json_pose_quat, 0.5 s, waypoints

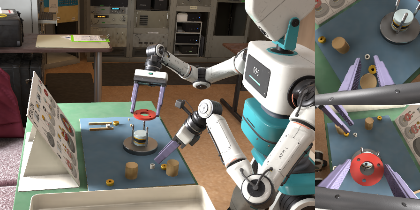R 494 -191 141, 19 60 -78, 95 -31 0, 89. L 458 27 66, 52 -27 -81, -46 -89 0, 35. Base. Camera 690 1236 766, -16 -91 -38, -99 14 7
{"right": {"position": [0.494, -0.191, 0.141], "rotation": [0.196, -0.763, -0.554, -0.269], "gripper": 0.089}, "left": {"position": [0.458, 0.027, 0.066], "rotation": [0.073, 0.925, -0.224, 0.299], "gripper": 0.035}, "base": [0.000, 0.000, 0.000]}

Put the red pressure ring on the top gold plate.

{"right": {"position": [0.508, -0.146, 0.135], "gripper": 0.079}, "left": {"position": [0.458, 0.028, 0.066]}}
